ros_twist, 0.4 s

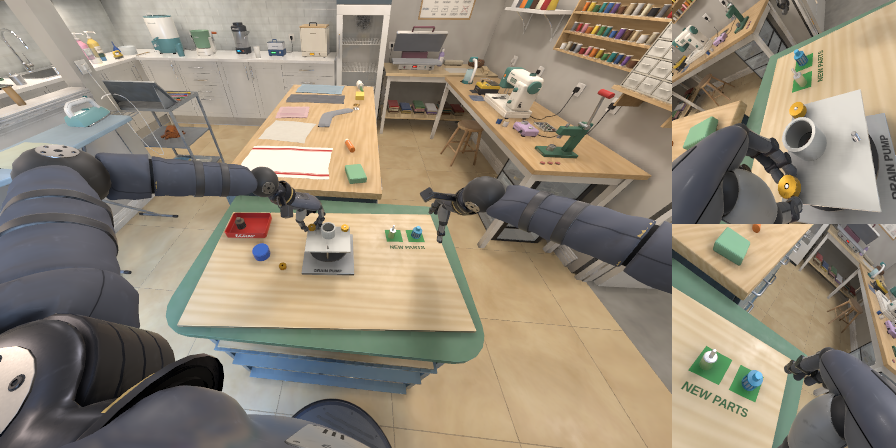R 671 -72 168, 0 0 -100, 97 24 0, 96, tips 15 -12 123, 21 106 124, 4 106 125, -13 107 122, -28 104 102. L 550 287 134, 0 0 -100, -78 63 0, 20, tips 15 -29 124, 24 -64 125, 7 -65 125, -10 -40 66, -21 -39 60. Base. Head 22 46. Camera 125 31 648, 65 26 -72, 38 -93 0

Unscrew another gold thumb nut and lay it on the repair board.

right_twist: {linear: {x: 0.000, y: 0.000, z: 0.000}, angular: {x: 0.00, y: 0.00, z: 0.00}}
right_gripper: {position: 0.096}
right_thumb: {thumb_x: 0.000, thumb_y: 0.000, thumb_z: 0.000}
right_index: {index_x: 0.000, index_y: 0.000, index_z: 0.000}
right_middle: {middle_x: 0.000, middle_y: 0.000, middle_z: 0.000}
right_ring: {ring_x: 0.000, ring_y: 0.000, ring_z: 0.000}
right_little: {little_x: 0.000, little_y: 0.000, little_z: 0.000}
left_twist: {linear: {x: -0.002, y: -0.001, z: -0.001}, angular: {x: 0.00, y: 0.00, z: 0.21}}
left_gripper: {position: 0.001}
left_thumb: {thumb_x: 0.006, thumb_y: -0.049, thumb_z: -0.019}
left_index: {index_x: -0.005, index_y: 0.023, index_z: -0.008}
left_middle: {middle_x: -0.002, middle_y: 0.022, middle_z: -0.011}
left_ring: {ring_x: 0.000, ring_y: 0.000, ring_z: -0.006}
left_little: {little_x: -0.001, little_y: -0.001, little_z: -0.006}
cmd_vel: {linear: {x: 0.000, y: 0.000}, angular: {z: 0.000}}
head: {pan: 0.00, tilt: 0.00}
